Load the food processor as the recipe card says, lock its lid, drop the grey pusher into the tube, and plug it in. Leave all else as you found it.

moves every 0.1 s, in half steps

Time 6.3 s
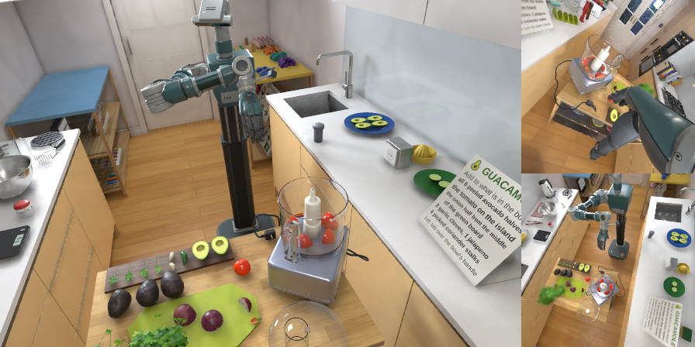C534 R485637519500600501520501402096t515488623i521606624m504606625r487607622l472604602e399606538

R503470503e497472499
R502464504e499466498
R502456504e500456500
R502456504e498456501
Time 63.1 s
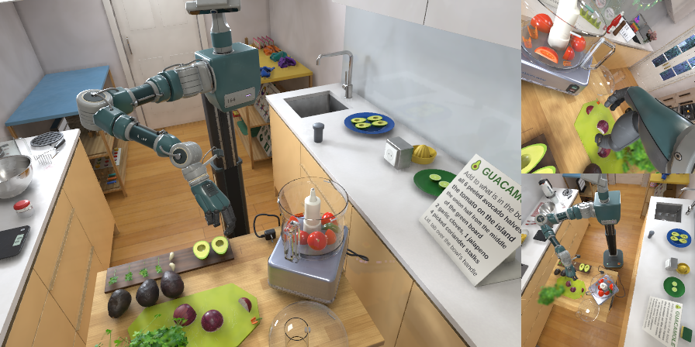C534 R455666431494600494570500429057t515511624i524582625m506583625r490540566l478539560e369592484

R433580569506540494500
R433582569506542494500
R437580567504540494500
R443572563504534494500
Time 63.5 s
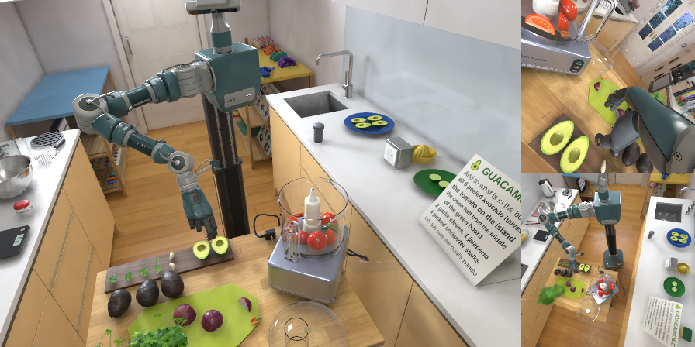C534 R441683445497600498546500411057t515511624i524582625m506583625r490540566l478539560e361599492

R454558550502528494500
R468542536502520496500
R481524523502512498500
R493510512
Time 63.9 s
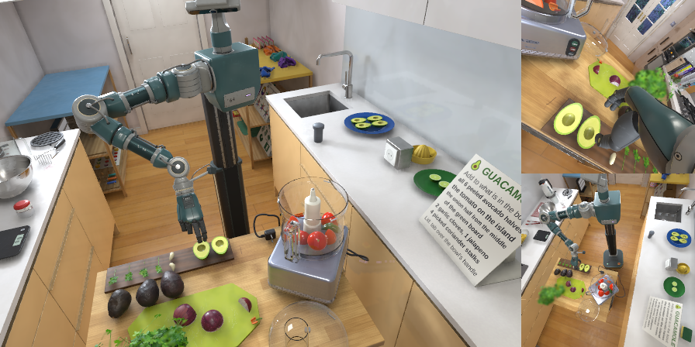C534 R433693453500600500531500405057t515511624i524582625m506583625r490540566l478539560e358600496

R498502506500502500500
hold
hold
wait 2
R502498500
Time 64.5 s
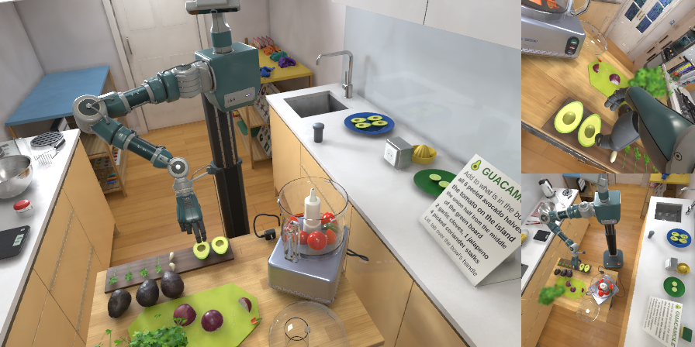C534 R433693454500600500531500405057t515511624i524582625m506583625r490540566l478539560e358600496

hold
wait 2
Rt500499500i500501500
Rt500494501i500507501m500504501r500499505l501499501
Rt500486501i499514501m499511501r499501525l502497513
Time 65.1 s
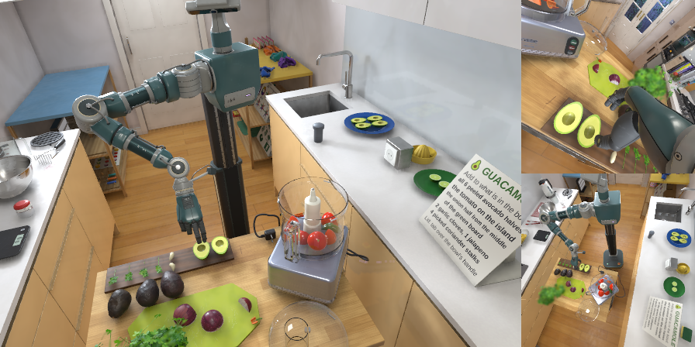C534 R433693453500600500531500405065t515507625i524588626m506586626r490539570l479538561e358600496

Rt500481499i498519499m498518500r497527550l499509538
Rt500484498i498512499m498518499r497556548l493542546
Ri498508498r499557526l491562527
Rt500496499i499503499r500539504l495552503
